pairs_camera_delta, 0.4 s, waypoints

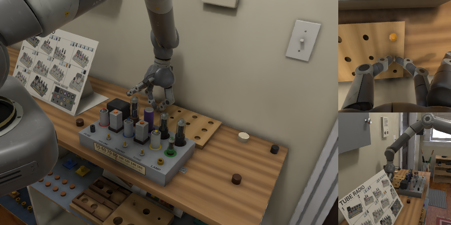R -46 -28 1113, -12 83 55, -80 -40 44, 7, tips 0 -17 176, 30 125 157, 0 13 178, -30 125 157. Base. Camera 610, 7 -85 -52

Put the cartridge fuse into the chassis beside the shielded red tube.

position x=+0 y=+0 z=-1 grip=-7 thumb thumb_x=+0 thumb_y=+5 thumb_z=-2 index index_x=+0 index_y=-2 index_z=+1 middle middle_x=+0 middle_y=-6 middle_z=-2 ring ring_x=+0 ring_y=-2 ring_z=+1 | base forward=+0 left=+0 turn_left=+0.0
